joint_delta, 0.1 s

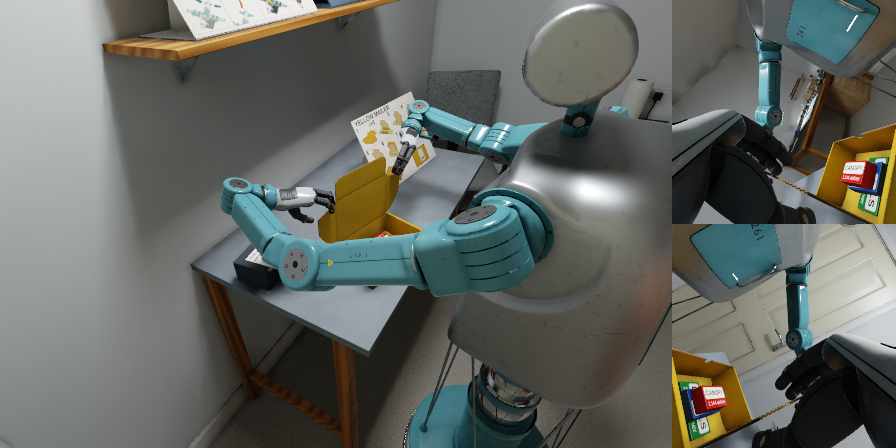R joints 63 27 -32 54 114 -105 -106, 513 -167 207, 2 60 -80, -55 67 50, 46, tips 15 17 125, 21 78 125, 4 78 126. L joints 65 23 -32 50 111 -107 -107, 518 148 206, 0 -60 -80, 57 65 -50, 47, tips 15 -16 124, 21 -78 125, 4 -78 125. Torso joints 337. Base. Camera -75 623 734, 60 -53 -60, -69 -72 -5

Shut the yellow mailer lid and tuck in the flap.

R498497508501493497502501t500500500i500500501m500500500 L500500500501500500501501t500501500i500500500m500500500 B500500500
